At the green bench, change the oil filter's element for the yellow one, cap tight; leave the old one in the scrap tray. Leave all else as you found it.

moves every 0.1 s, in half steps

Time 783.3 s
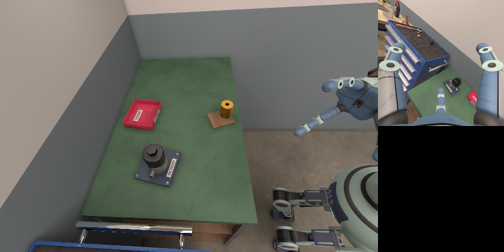C551 R567571308418507443443501582142t500418647i571541647m429541647e658532274

hold
R500494500
R500480500e503482501
R500464500e505464502
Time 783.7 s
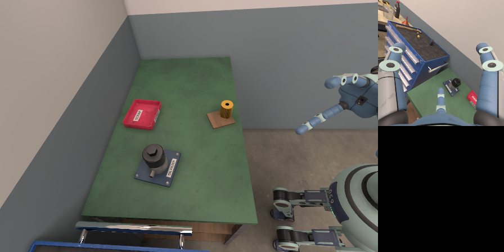C551 R567568307418507443443501582142t500418647i571541647m429541647e659532274

R500454500e505456502
R500452500e506460500
R500452500e504460500
R498458501e503460501
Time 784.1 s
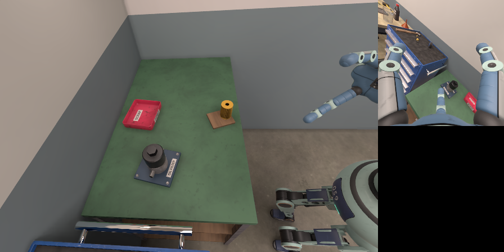C551 R567558307418508443443501582142t500418647i571541647m429541647e660522274

R498466501e502460504
R500476500e499462507
hold
hold
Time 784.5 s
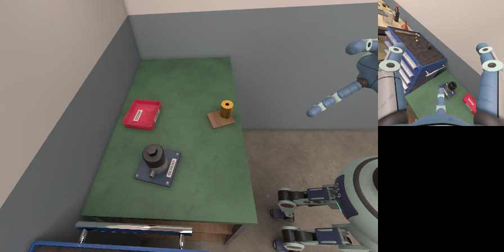C551 R567554308418508443443501582142t500418647i571541647m429541647e660515275

hold
hold
hold
B501499500
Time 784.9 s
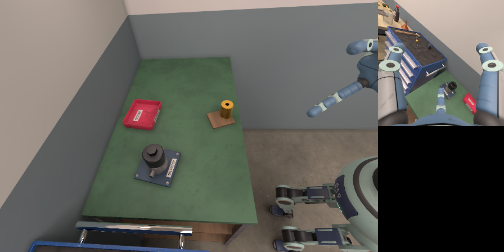C551 R567554308418508443443501582142t500418647i571541647m429541647e660515275

B503496500
B506491500
B510486500
B514481500
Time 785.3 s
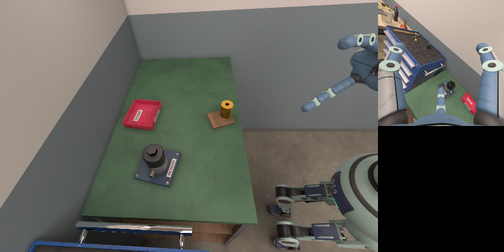C551 R565554312418507443443501582142t500418647i571541647m429541647e658515279

B517477500
B520472500
B522469500
B524467500
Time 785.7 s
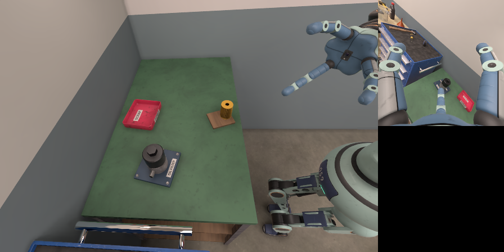C551 R558554326418507443443501582142t500418647i571541647m429541647e652515291

B525464499
B525464499
B526464500
B526464500
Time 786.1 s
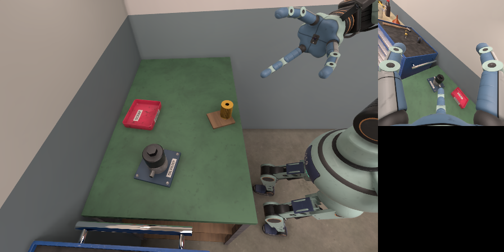C551 R550554344418507444443501582142t500418647i571541647m429541647e644515309

B525465500
B524467500
B522469500
B519473500
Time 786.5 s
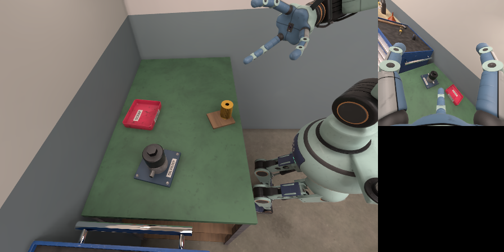C551 R542554360418507444443501582142t500418647i571541647m429541647e636515325

B516477500
B513482500
B510487500
B506492500
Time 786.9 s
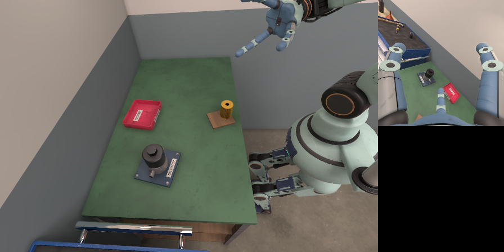C551 R539554368418507443443501582142t500418647i571541647m429541647e632515335

hold
hold
hold
hold
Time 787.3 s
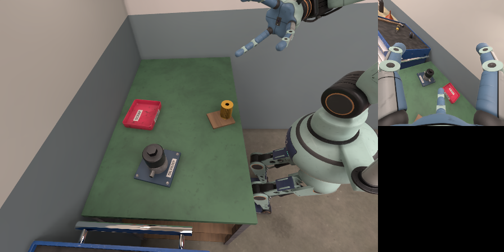C551 R539554368418507444443501582142t500418647i571541647m429541647e631515335

hold
hold
hold
R484508494493494483500t500505500i495497500m505497500
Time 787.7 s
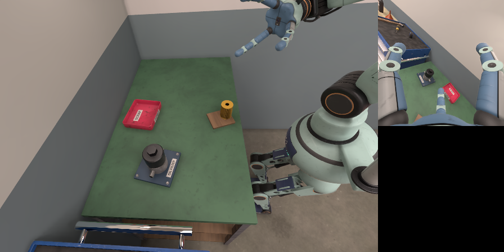C551 R538554368418508443443502582142t500418647i571541647m429541647e631515335

R482510492492492480500t500512500i490494500m510494500
Ri490494500m510494500
Rt500510499i491495499m509495499
Rt500506500i491495500m509495500
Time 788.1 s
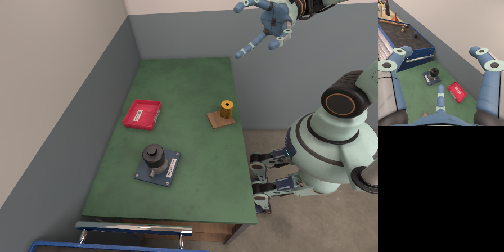C551 R537555367421513440441509580119t500432647i558534647m442534647e631515339

Rt500505500i490495500m510495500
Rt500505500i496498500m504498500
Rt500507500i496498500m504498500
Rt500508500i497498500m503498500
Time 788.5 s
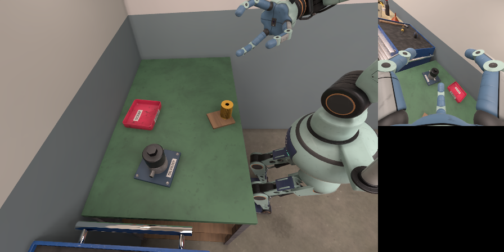C551 R536555367421513440441509580104t500439647i552530647m448530647e631515338

Rt500502501i492495500m508495500
Rt500498500i499499500m501499500
Rt500501500i499500500m501500500
Rt500501500i498499500m502499500
R484508494502500488500t500501500i501500500m499500500
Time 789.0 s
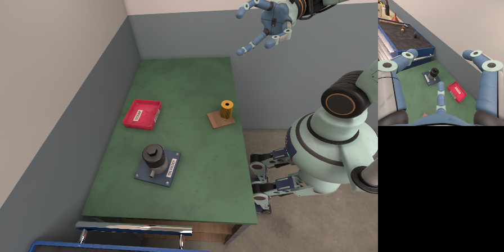C551 R536555367421512440441509580097t500441647i548528647m452528647e631515338

R463520485506500472500t500503500i501500500m499500500
R442532476507496454500
R427540470507494443500
R417546467504494438500
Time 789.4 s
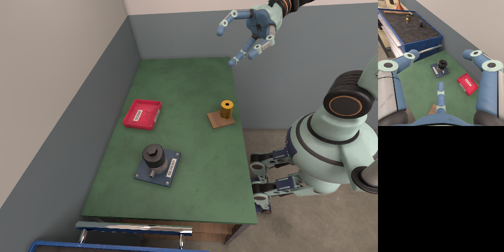C551 R525562363430538439444523579096t500444647i548528647m452528647e633512349

R414550466499494435500
R416552466496498434500
R419556467496504434500
R422558468499510435500
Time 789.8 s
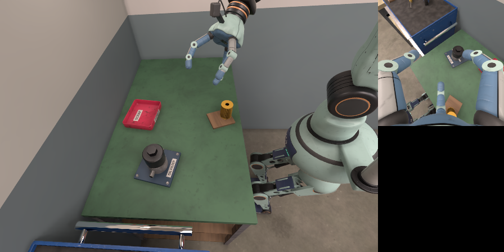C551 R508574356457565437460549578096t500444647i549528647m451528647e614512365

R421562466503516434500
R423562467510522440500
R426564468513528443500
R428566467517536447500
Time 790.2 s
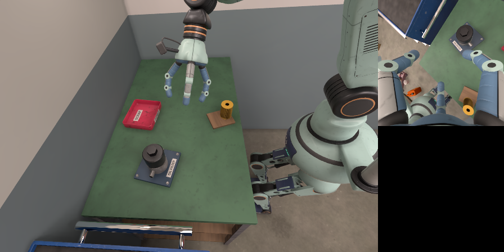C551 R492588349484583446499554584096t500444647i549528647m451528647e586520370

R430568468521540452500
R432568468526546459500
R432572468528550462500
R434572467529556471500
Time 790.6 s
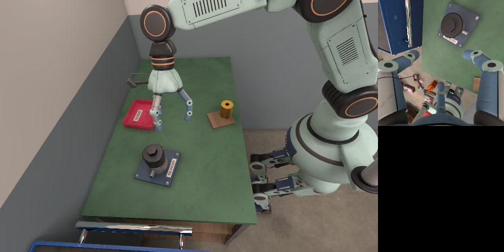C551 R477603342499594466542532585096t500444647i549528647m451528647e564534366

R436574470532560478500
R440570471533562486500
R440570471532562493500
R448562474527556497500
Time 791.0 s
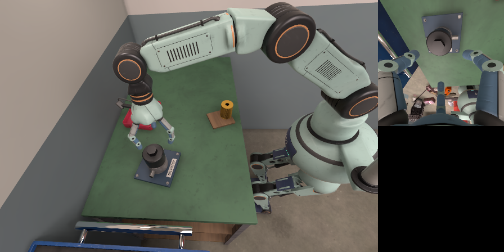C551 R464619337501599490579506561096t500444647i549528647m451528647e549552356

R462546481521542498500
R476528488513528501500
R490512496505512502500
hold
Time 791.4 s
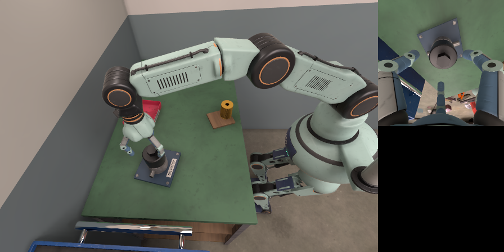C551 R458626334500600500590500543096t500444647i549528647m451528647e543562351

R500500500500500500500
hold
hold
hold
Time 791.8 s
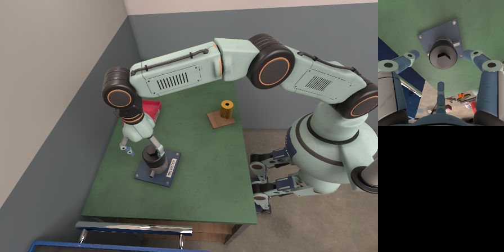C551 R458626334500600500590500543096t500444647i549528647m451528647e543562351

R506522504
R509546505
R506552504
R503548501
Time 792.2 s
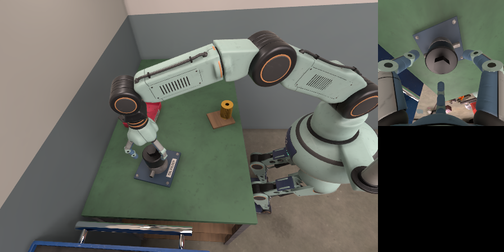C551 R459634335500600500590500543096t500444647i549528647m451528647e543561352

R500542500
R500536500
R500522500
R500508500
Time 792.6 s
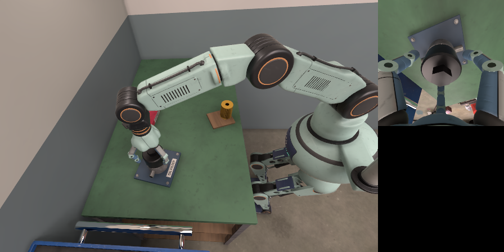C551 R459641335500600500590500543096t500444647i549528647m451528647e543563351

R500502500
hold
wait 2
Rt500511500i490494500m510494500
hold
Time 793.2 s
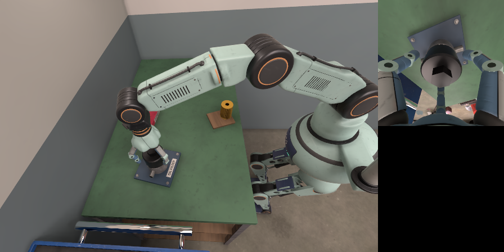C551 R459642335500600500590500543093t500446647i547527647m453527647e543563352

Ri490494500m510494500
Rt500502500i499500500m501500500
Rt500508498i489494498m511494498
Rt500521494i473485491m527484491
Rt500533489i460477481m541476481
Rt500533489i459477480m542476480
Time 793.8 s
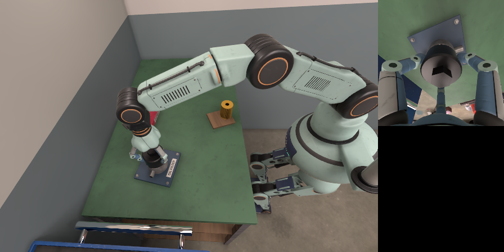C551 R459642335500600500590500543071t500457646i537522646m462522646e543563352

R500502500t500532489
R500506500500498500500
R500512500500494500500
R500516500500488500500
R500518500500476500500
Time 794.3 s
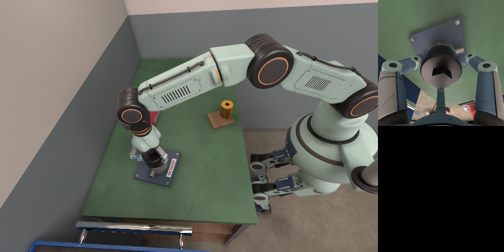C551 R459642335499600499589501546071t500458646i536523646m460521646e543563352

R501516497502462499500i463475481
R501516497502448499500
R501516497500434500500
R502516499500420500500
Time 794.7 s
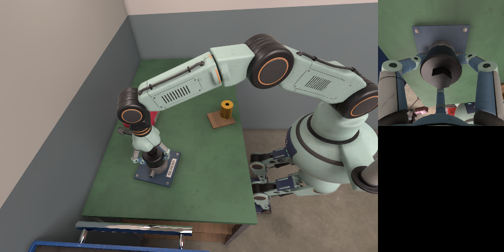C551 R459642335499600499567501574071t500458646i536522645m461522646e543563352

R500516500502404499500
R500516500502396499500
R500516500500394500500
R500516500500394500500
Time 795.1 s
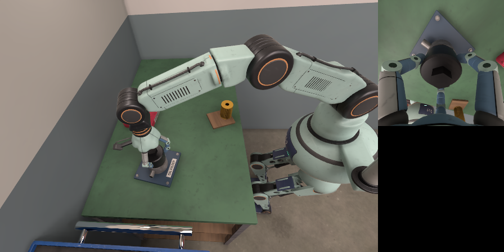C551 R459642335500600500500500600071t500457646i537521645m461522646e542563351

R500516500500392500500
R500514500500392500500
R500514500500394500500
R498514501498396501500
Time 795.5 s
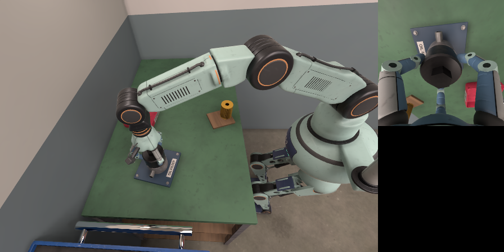C551 R459642335500600500429500570071t500457646i537521645m461522646e542563351

R498512501498394501500
R498512501498392501500
R498512501500392500500
R498510501498396501500
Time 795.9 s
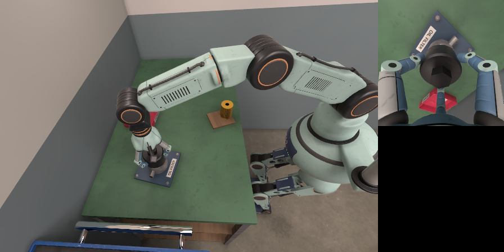C551 R459642335500600500400500499071t500457646i537521645m462522646e542563351

R498510501498396501500
R498510501498394501500
R498508501498394501500
R498508501498392501500
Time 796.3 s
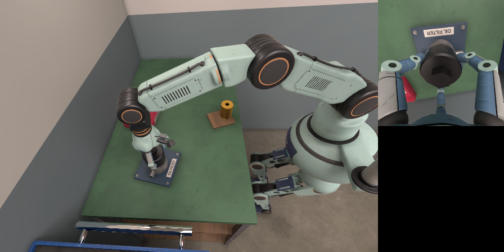C551 R459642335500600500430500429071t500457646i538520646m462522646e543563351

R498508501498394501500
R497508499499396498500
R497506499499396498500i460478482m540477481
R497506499498394501500
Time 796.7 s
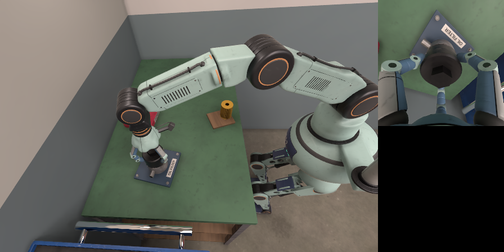C551 R459642335500600501501501400071t500457646i538520646m462522646e543563351

R498506501498394501500
R497504499499392498500
R497504499499396498500
R499504498498396501500
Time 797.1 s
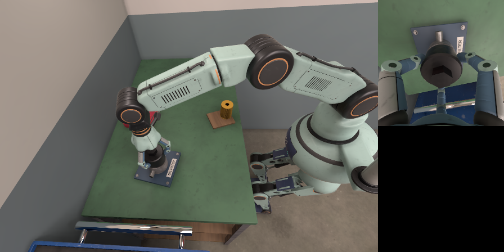C551 R459641335500600500571500430071t500457646i538521646m463523646e543563351

R499502498498394501500
R499502498500406500500
R500502500500426500500
R500502500500450500500
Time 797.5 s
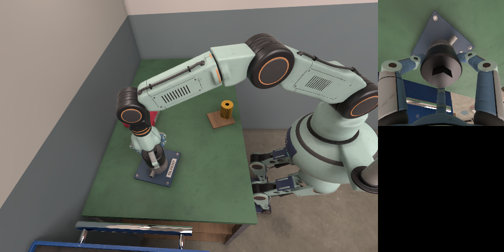C551 R459641335500600500600500491071t500457646i538521646m462523646e543562351

Ri459478481m539475481
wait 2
R500500500t500517496i478488494m522486494
R500498500t500501500i500500501m501500500
Rt500498500i502501500m498501500
R500498500500506500500t500496500i503502500m497502500
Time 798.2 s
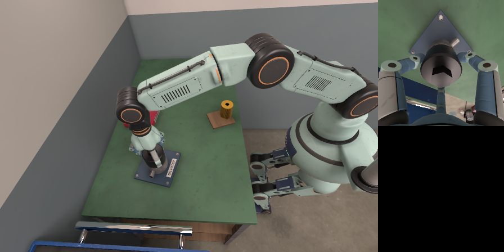C551 R459641335500600500600500500075t500455646i540522647m460524646e543562351

R500500500500522500500t500493500i506503500m495503500
R500500500500542500500t500493500i505504500m494503500
R500500500500570500500t500496500m496501500
R500500500500592500500t500499501
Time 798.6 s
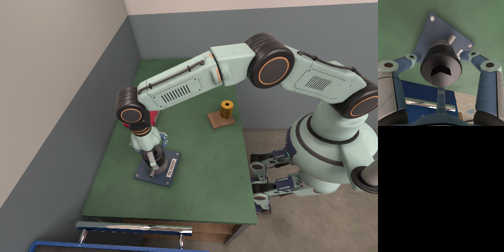C551 R459641335500600500595500469087t500448646i545525647m455526646e543562351

R500500500499602498500
R500500500499604498500
R500500500500606500500
R500500500502602499500
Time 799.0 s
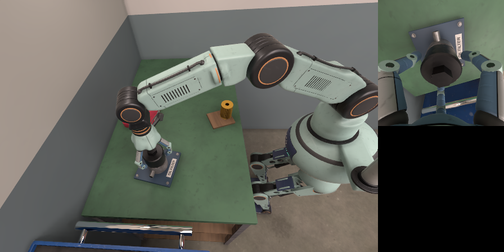C551 R459641335500600500546500411088t500449647i545526646m455526646e543562352

R500500500502604499500
R500500500500604500500
R500500500500606500500
R500500500499602498500
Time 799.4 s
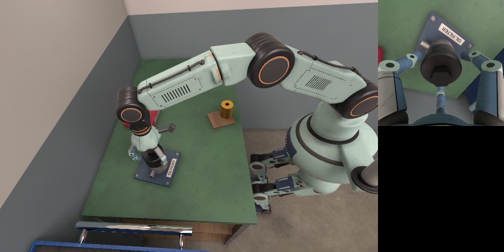C551 R459641335500600500470500405088t500449647i545526646m455526646e543562351

R500500500499604498500
R500500500500606500500
R500500500502606499500
R500500500502604499500
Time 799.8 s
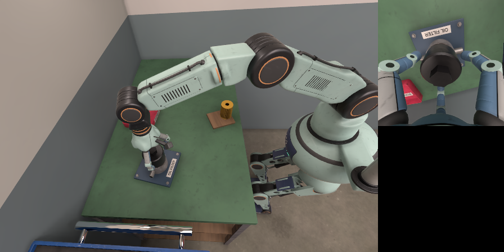C551 R459641335500600500411500454088t500449647i545526646m455526646e543562351

R500502500500604500500
R500500500500604500500
R500500500500602500500
R500500500500602500500
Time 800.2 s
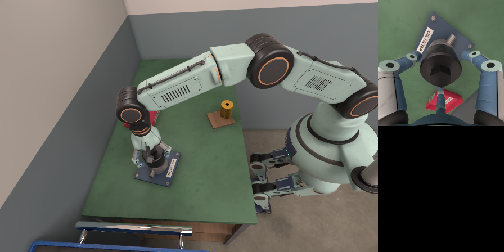C551 R459641335500600500404500529088t500449647i545526646m455526646e543562351

R500500500500606500500
R500500500500606500500
R500500500500604500500
R500500500500604500500
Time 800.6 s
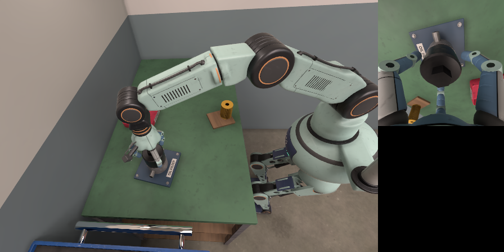C551 R459641335500600500454500589088t500449647i545526646m455526646e543562351

R500500500499602498500
R500500500499606498500
R500500500502604499500
R500500500502604499500
